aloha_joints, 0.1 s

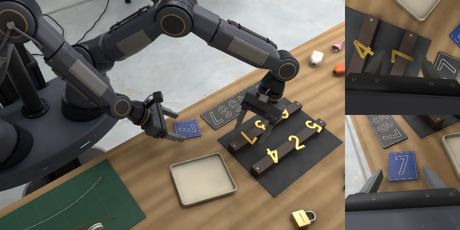R joints -80 65 -28 102 150 21 41, 351 308 24, 38 68 -62, 87 -49 1, 86. L joints 17 44 -30 60 26 80 56, 525 445 52, 7 -40 -91, -98 -19 1, 72. Torso joints 472. Camera 779 -92 784, -48 42 -77, 65 76 1
[0.303, 0.766, -0.522, 1.047, 0.450, 1.400, 0.979, 0.65, -1.401, 1.139, -0.495, 1.782, 2.613, 0.362, 0.723, 0.78, 0.472]

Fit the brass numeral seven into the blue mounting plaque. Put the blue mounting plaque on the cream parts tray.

[0.308, 0.778, -0.519, 1.050, 0.453, 1.388, 0.973, 0.59, -1.409, 1.163, -0.508, 1.780, 2.621, 0.383, 0.731, 0.78, 0.472]
